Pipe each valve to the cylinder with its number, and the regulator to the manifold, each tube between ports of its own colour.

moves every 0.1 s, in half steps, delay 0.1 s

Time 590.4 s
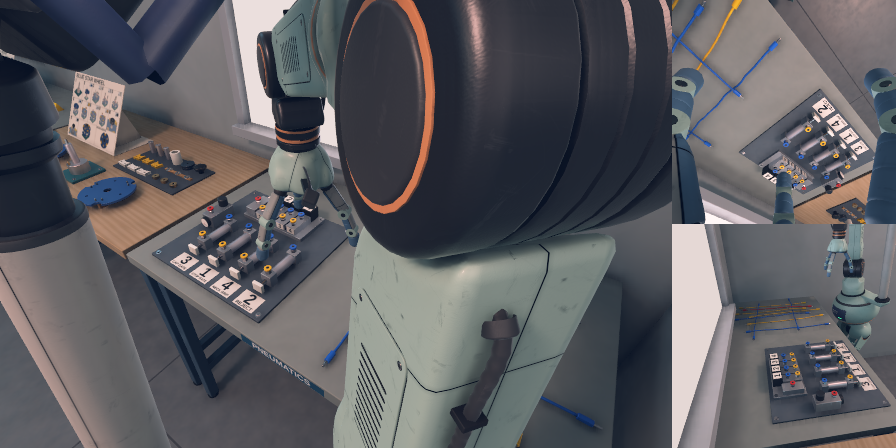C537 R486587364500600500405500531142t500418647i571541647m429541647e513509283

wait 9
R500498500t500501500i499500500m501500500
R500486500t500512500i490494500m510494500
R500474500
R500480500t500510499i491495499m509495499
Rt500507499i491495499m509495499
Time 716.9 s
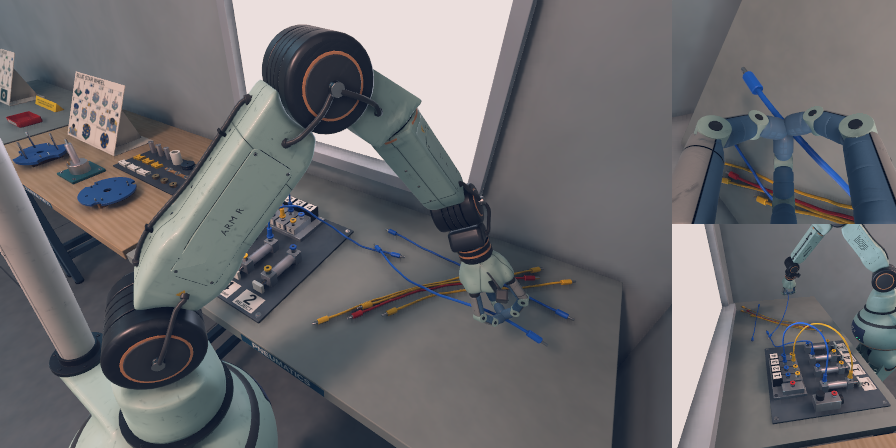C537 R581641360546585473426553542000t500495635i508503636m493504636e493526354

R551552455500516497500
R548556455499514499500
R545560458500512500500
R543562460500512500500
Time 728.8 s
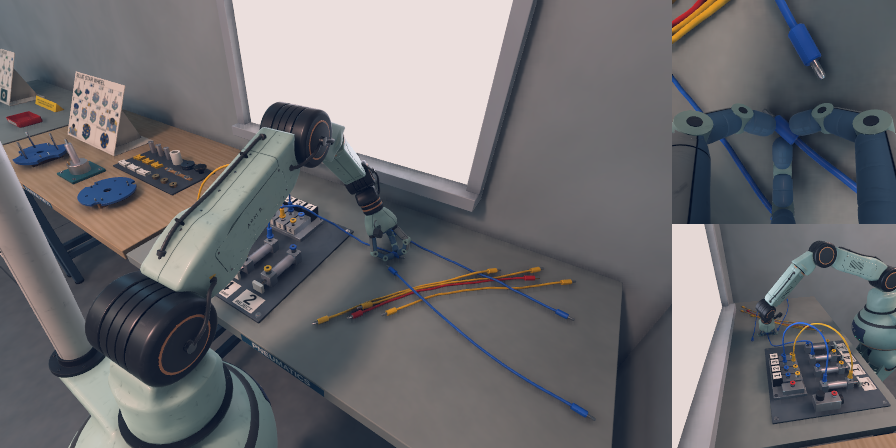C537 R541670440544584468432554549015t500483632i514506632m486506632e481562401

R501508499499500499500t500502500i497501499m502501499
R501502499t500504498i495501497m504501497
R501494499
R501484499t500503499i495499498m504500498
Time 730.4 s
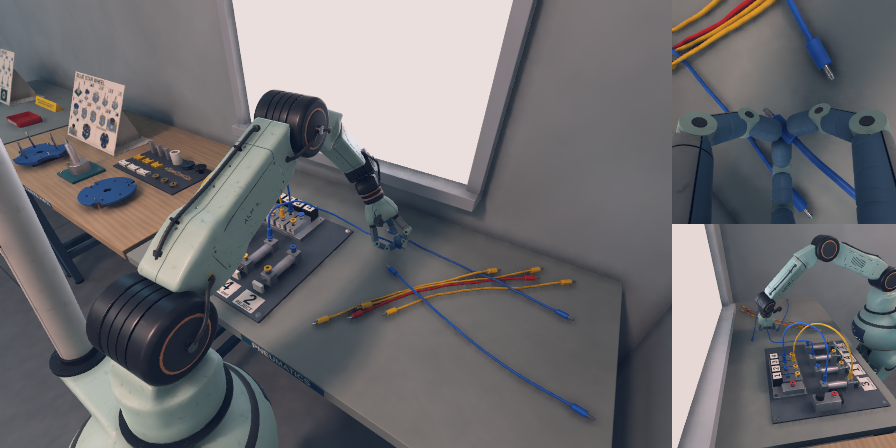C537 R541661440545584468432555549009t500489628i512504632m488505632e480556399

hold
Rt500500501
hold
Ri488498492
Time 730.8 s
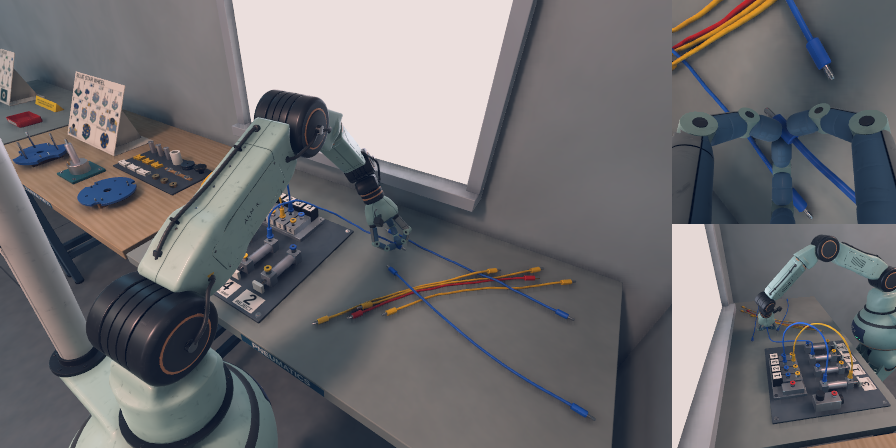C537 R541661440545584468432555549009t500489629i512504632m487505632e480556399

hold
hold
hold
Rt500500501i487498491m513498491
hold
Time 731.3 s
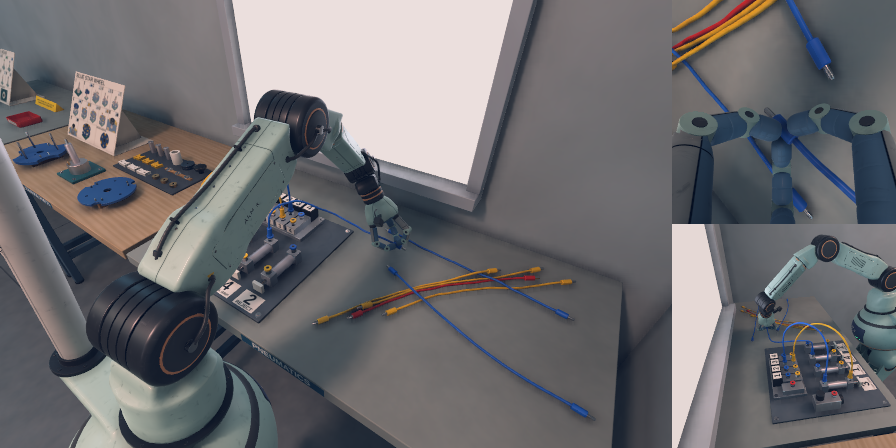C537 R541661440545584468432555549009t500489629i512505632m487505632e480556399

R496490516503500506500
R487470551512498517500m513498492
R480454580519498523500
R474446589523496528500
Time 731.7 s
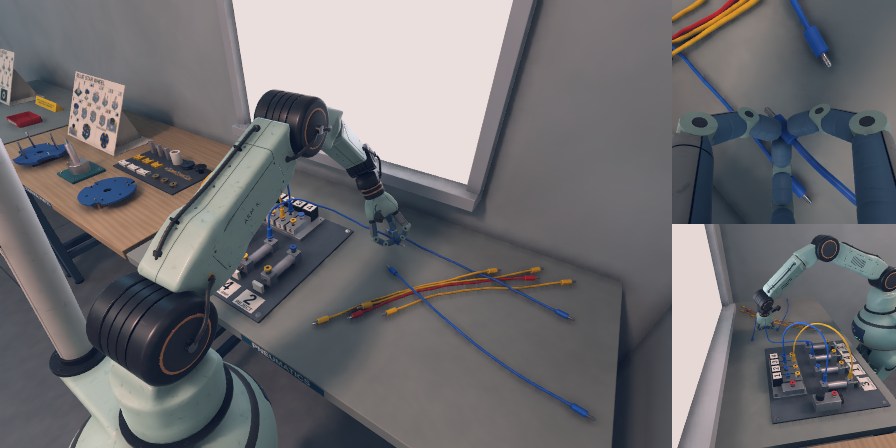C537 R539658445540587471429549550009t500488629i512505632m487505632e480556399

R473450584525492529500t500500501m513498491
R471452577525488529500
R467454573523486528500
R461458565521484528500
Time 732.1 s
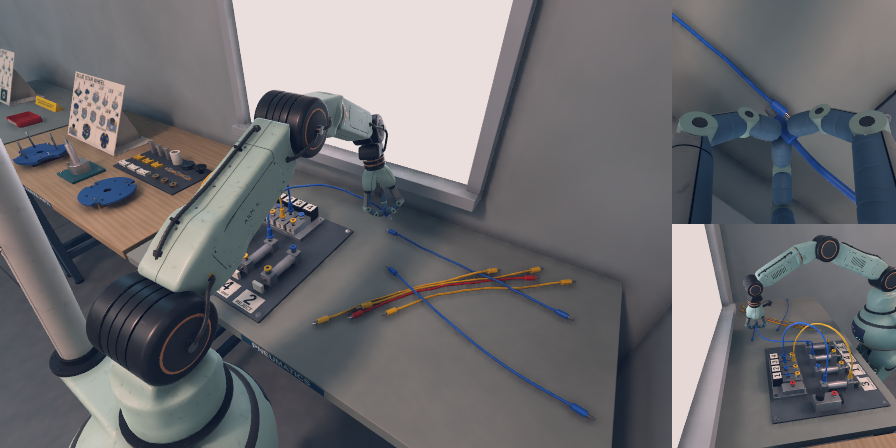C537 R533647464522597490418524553009t500488629i512505632m487505632e480556399

R452460557521482528500
R445466541519480529500
R434472529515480531500t500499502
R427482516511480532500
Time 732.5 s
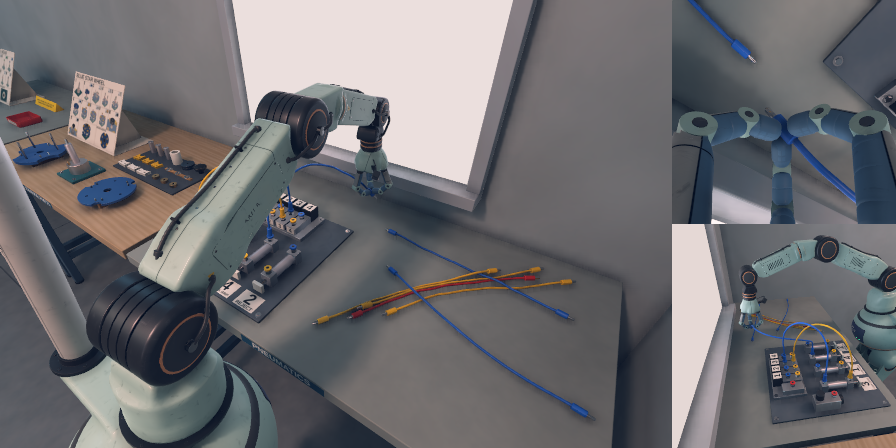C537 R522639476502600506410499543009t500489629i512505632m487505632e480556399

R424492505510480534500
R426502497510482534500
R429506491508482535500m513499491
R429512485505484535500
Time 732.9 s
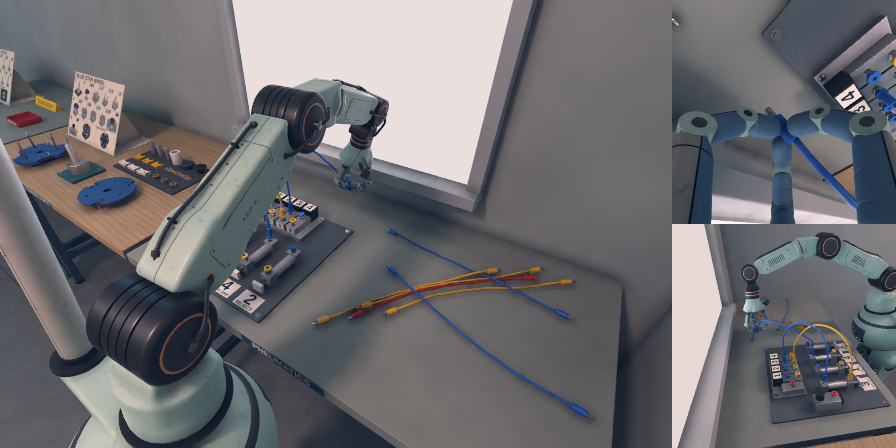C537 R504636479476596512408474528010t500487631i512505632m487505632e479553397

R430516484505486535500t500501500
R433516484507486534500
R437516482507488534500
R446516485505492530500
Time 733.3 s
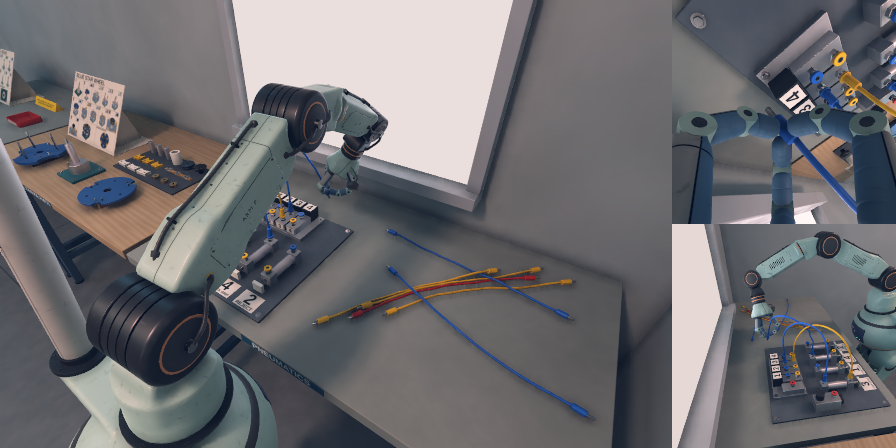C537 R489639476452587512415450516010t500487631i512505632m487505632e480553397

R454516487505494524500
R457516487503494520500m514499491
R459518489501494517500
R459524489496494510500
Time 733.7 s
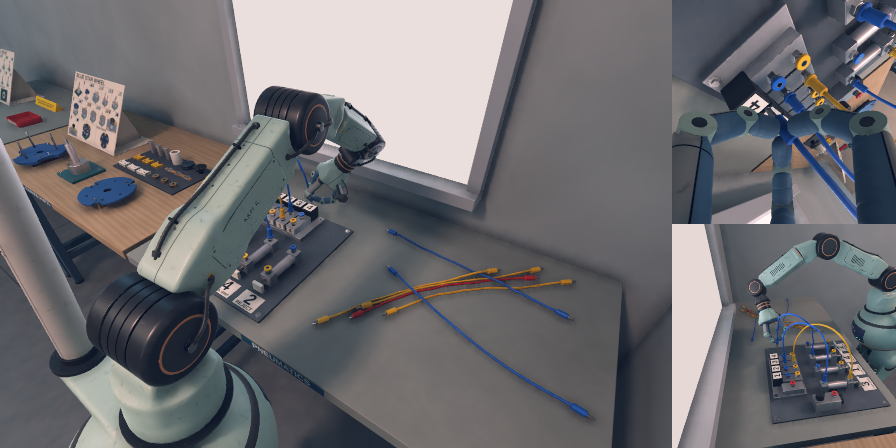C537 R477642473436576512425435509010t500487631i512505632m487505632e480554397

R466522493495496506500
R481512496i487498491
hold
hold
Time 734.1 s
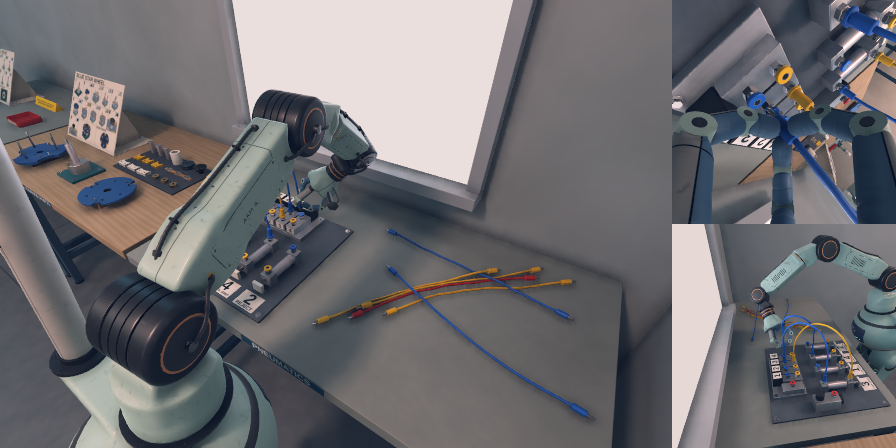C537 R470646471431572509429431509010t500487631i512505632m487505632e479556399

hold
hold
hold
R503508503
R504514504
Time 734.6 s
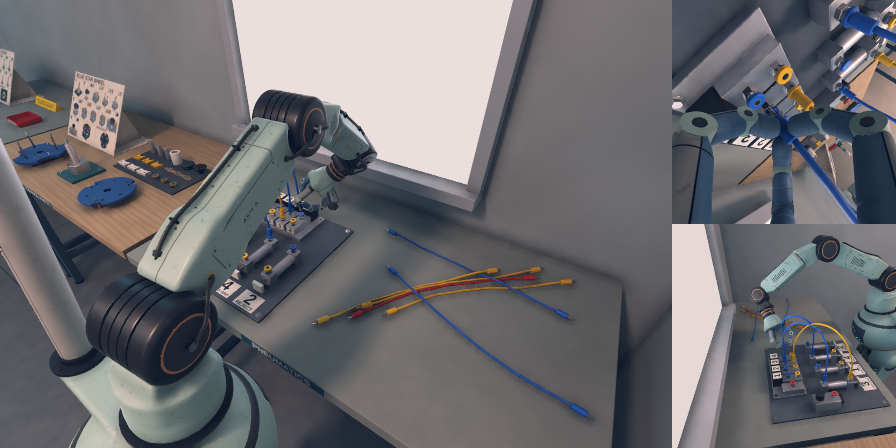C537 R470646471431572509429431509010t500488631i512506632m487505632e479556399

hold
R501502501
hold
hold
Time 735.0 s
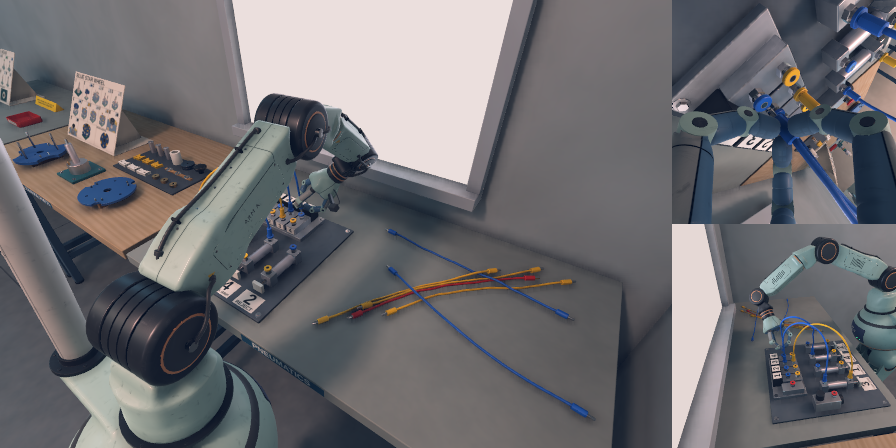C537 R471647472431572509429431509010t500488631i512506632m487505632e480558400

hold
Rm514499491
Rt500501499i485496488m517498488
R500504500t500502499i484496488
R500508500
R497508503m516498489
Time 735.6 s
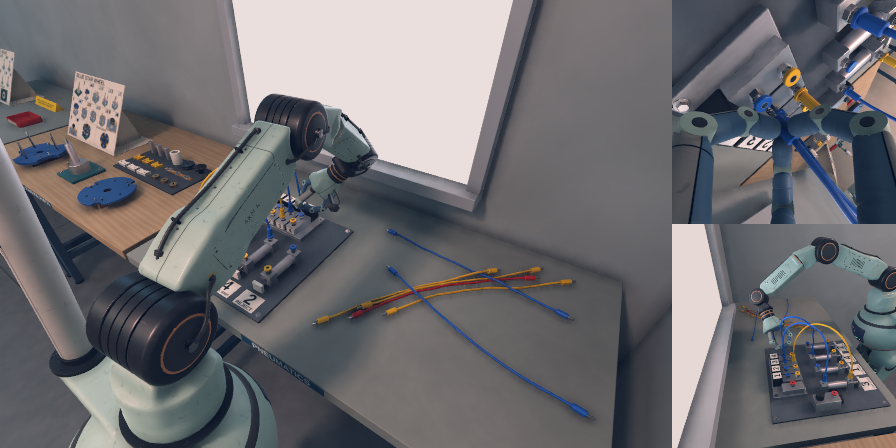C537 R471648472431572509429431509010t500488630i512506632m487505632e480558400

R495508506
R496506504
R497504503
R497506500
